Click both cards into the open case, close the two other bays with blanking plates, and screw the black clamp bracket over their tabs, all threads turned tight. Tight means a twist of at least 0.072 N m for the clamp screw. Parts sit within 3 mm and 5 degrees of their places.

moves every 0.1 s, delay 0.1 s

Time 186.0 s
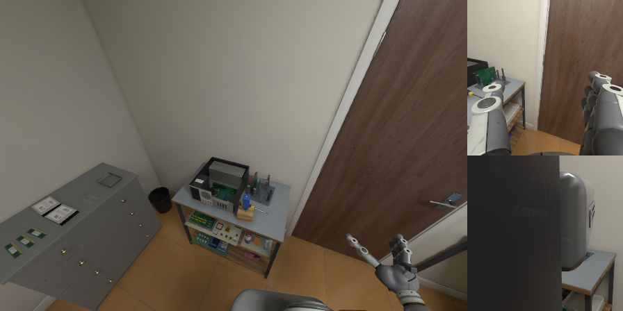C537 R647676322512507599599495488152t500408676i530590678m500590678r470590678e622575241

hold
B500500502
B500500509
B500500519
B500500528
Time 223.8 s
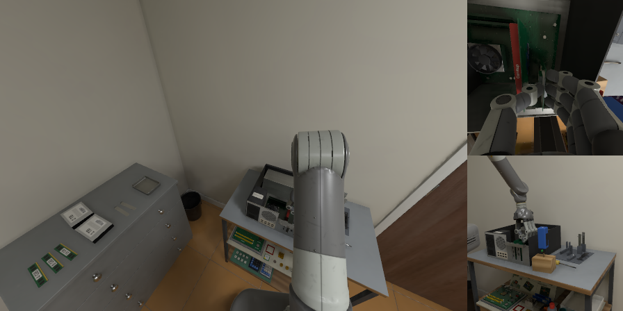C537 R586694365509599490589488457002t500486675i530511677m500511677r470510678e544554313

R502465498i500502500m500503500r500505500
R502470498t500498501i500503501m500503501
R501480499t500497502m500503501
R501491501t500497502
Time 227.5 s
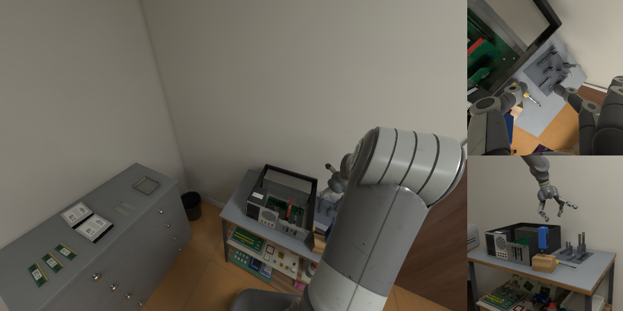C537 R629663377523592531591468527047t500455676i530622659m500525678r470624657e562543292

R529501508497488495500t500512500
R528501509497488495500t500512500
R529501509496487495500
R528503508496487496500t500509497i500501499m500485495r500499501
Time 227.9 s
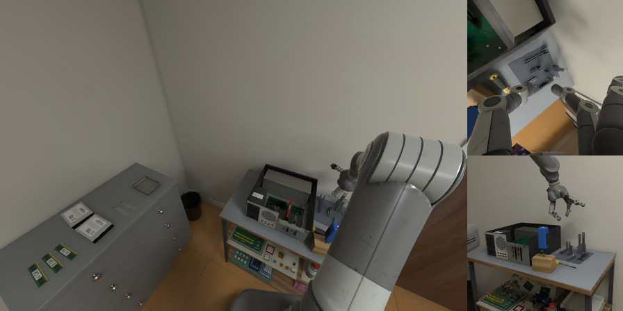C537 R642664381523592531581464546031t500468676i530622659m500522678r470625657e571548296

R526507508496488496500t500503500i500502498m500499500r500500499
R524510508496488496500t500509497i500501499m500489496r500499501
R521515507495488496500t500520493i500498501m500477489r500496503
R519521506495488497500t500501501i500504496m500506502r500504497
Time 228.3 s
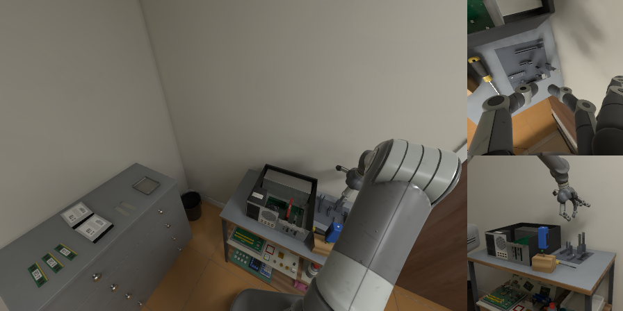C537 R654666385523593529568463563017t500475675i530622660m500516676r470622659e580555300

R515528505495488498500r500503497
R512532503496488499500i500505496
R506526502497491499500i500505496
R503516500498495500500i500505496
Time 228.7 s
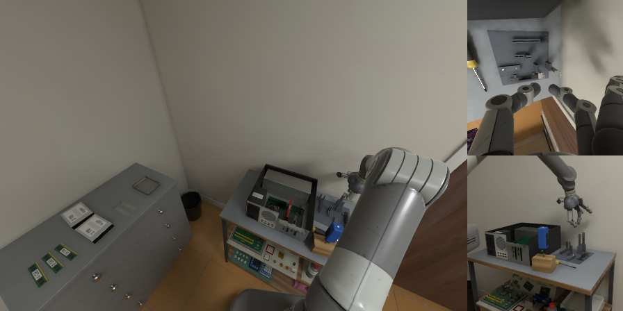C537 R661678387520594526553467578018t500478675i530621660m500519678r470624657e589564305

R499508500i500502498m500501500
R500505500
hold
hold
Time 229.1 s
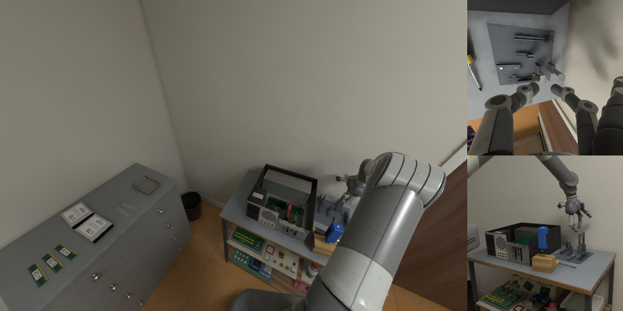C537 R661683387519595525550469581022t500476676i530624657m500521678r470625657e591567307

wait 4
R500500499
hold
hold
hold
Ri500488510r500487510
Ri500478516r500478516
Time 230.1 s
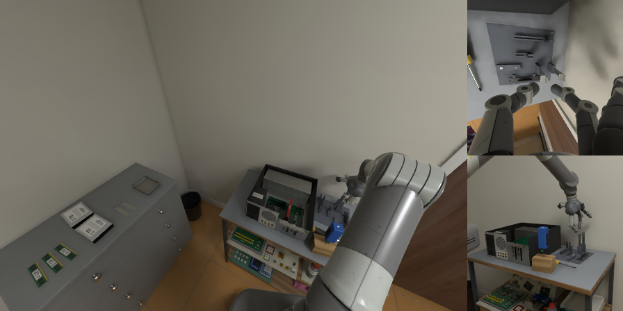C537 R661684387519595525550469581022t500476676i530624657m500521678r470625657e591567306

Ri500481513r500479515
Ri500479513r500477513
Ri500476512r500476511
Ri500475510r500475510
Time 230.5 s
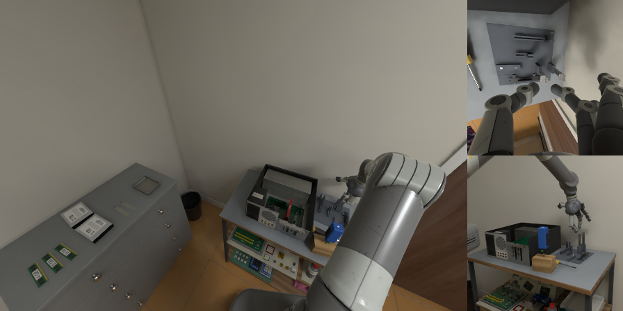C537 R661684387519595525550469581022t500476676i530603672m500521678r470603673e591567307

Ri500481507r500476508
Ri500487503r500481505
Ri500488502r500486502
Ri500489501r500490501
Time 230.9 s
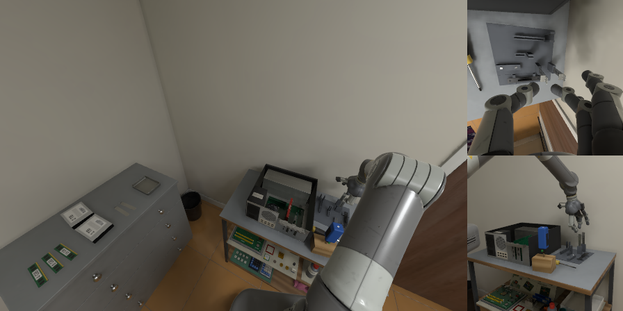C537 R661684387519595525550469581022t500476676i530579683m500521678r470574684e591567307

Ri500490501r500492500
Ri500490500r500492499
R501500501i500491500r500492499
R503504504497499502500i500491499r500492499
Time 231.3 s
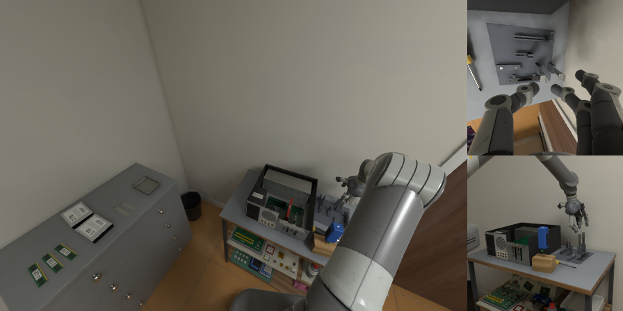C537 R661684387519595525550469581022t500476676i530566684m500521678r470562684e591567307

R506509507493499505500i500492499r500492498
R509515509491500507500i500492499r500492498
R509519510492500508500i500492498r500492498
R505518506495500505500i500492498r500492497
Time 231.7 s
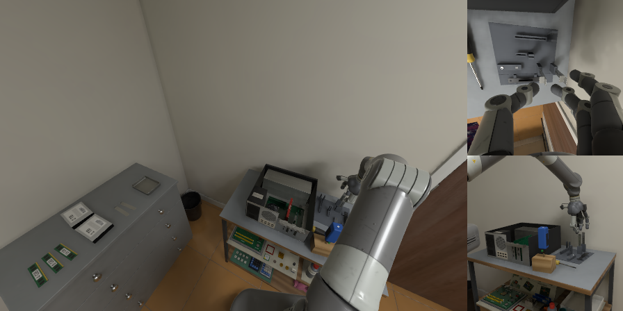C537 R664687389512598517551479583022t500476676i530555683m500521678r470552682e595577312

R501514502i500493498r500492497
R499506500i500493497r500493497
Ri500493497
hold
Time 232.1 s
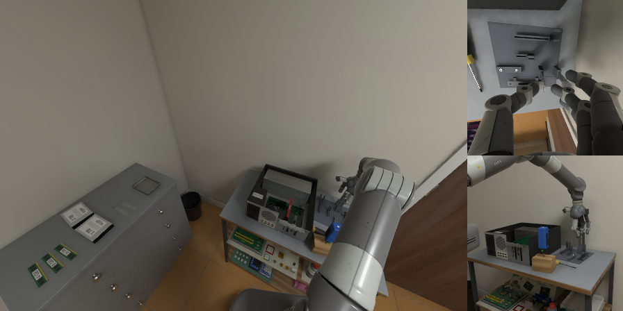C537 R665693391508599512552485584022t500476676i530546680m500521678r470542679e598585316

hold
Rt500504500i500533502m500496500r500534502
Rt500505500i500584479m500495500r500584479
Rt500505500m500495500
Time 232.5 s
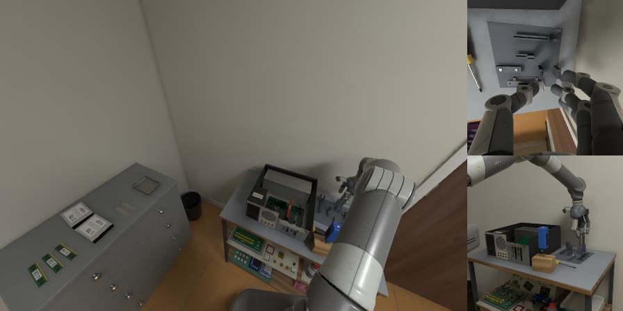C537 R665693391508599513552485584021t500477676i530546680m500521678r470545679e598585315

Rt500505500m500495500
Rt500505500m500495500
Rt500505500m500495500
Rt500505500m500494500
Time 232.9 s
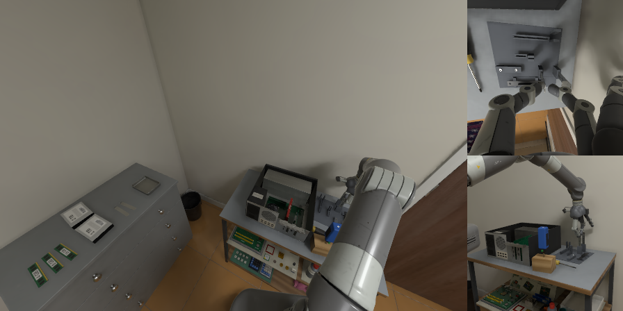C537 R665693391508599513552485584009t500482676i530623659m500515678r470623658e598585315

Rt500505500m500494500
Rt500505500m500494500
Rt500503500m500499500
Rt500505498i500500499m500491496r500498502
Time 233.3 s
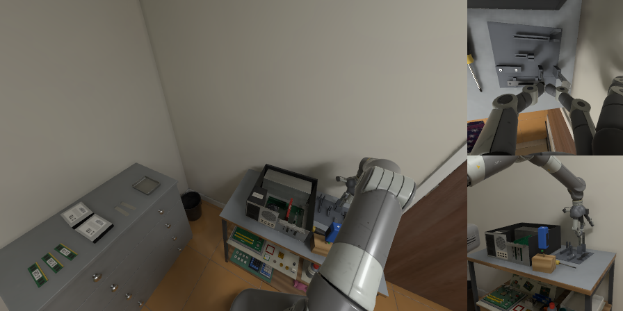C537 R665693391508599513552485584000t500487676i530623658m500510679r470624657e598585315

R500501500t500509495i500496503m500483491r500494505
Rt500513493i500493506m500477488r500493506
Ri500492506m500479489r500492506
Rt500514494i500494504m500479489r500492506
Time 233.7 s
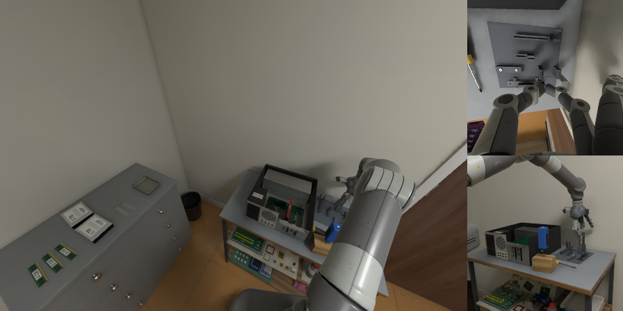C537 R665694391508599512552485584000t500489675i530615665m500508678r470619662e598585316

Rt500513494i500495504r500492506
Ri500493504r500492505
Ri500492505r500492505
Ri500495503r500492505
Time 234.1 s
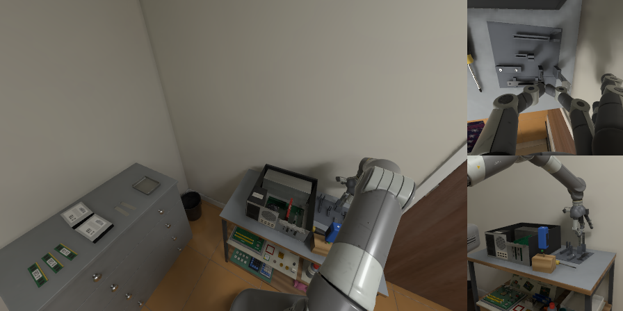C537 R665694391508599513552485584000t500489675i530608670m500508678r470609668e598585316

Ri500494503r500492505
R500498500r500492505
R500492500i500496502r500493504
R500483500i500496502
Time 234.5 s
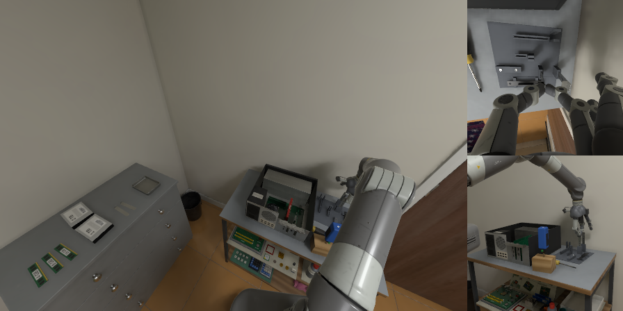C537 R665693391508599512552485584000t500489675i530601674m500508678r470600674e598585315

R499468500
R499456500501500499500
R497448498503500497500i500497501r500499500
R493447496505499495500
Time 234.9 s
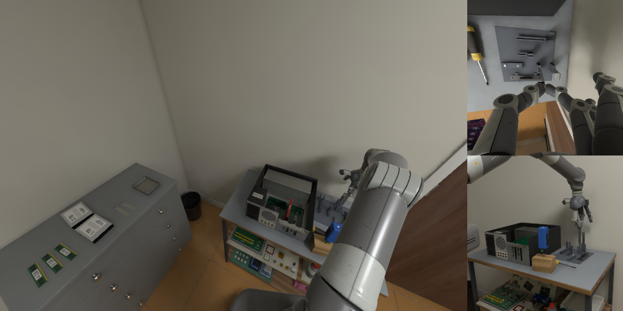C537 R665677391509599514552483584000t500489675i530598675m500508678r470597676e596579313

R487447494506499494500
R480450492506499494500i500498500r500498500
R470458489506499495500
R461468485505499496500
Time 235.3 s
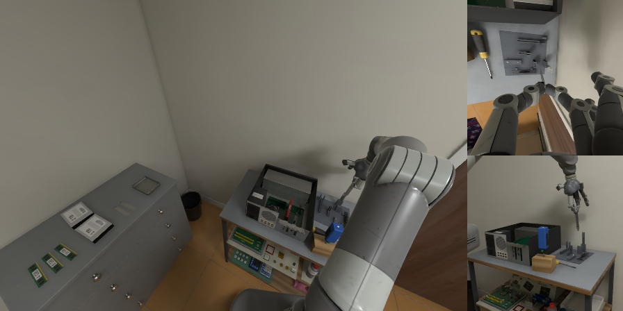C537 R658655388518595524548470582000t500489675i530595676m500508678r470595676e585560303

R454481482504499498500
R450491481503499499500
R449497481501499500500
R449499480500498501500
